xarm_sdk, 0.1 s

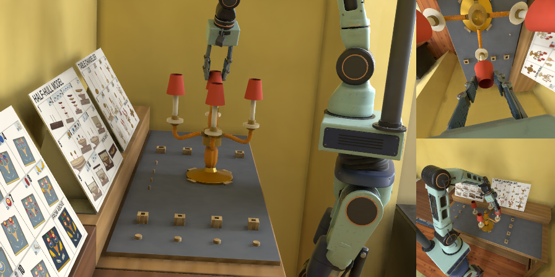R 470 -101 1132, 18 -38 -91, 90 43 0, 45. Base. Camera 8 1759 1418, 24 -94 -26, -96 -26 6
arm.set_servo_cartesian([470.4, -101.0, 1132.3, -180.0, 24.8, 115.5])
arm.set_gripper_position(277)
base.move(0.0, 0.0, 0.0)

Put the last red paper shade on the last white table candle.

arm.set_servo_cartesian([470.5, -100.9, 1129.8, -179.9, 24.6, 115.5])
arm.set_gripper_position(260)
base.move(-0.2, -0.1, 0.0)
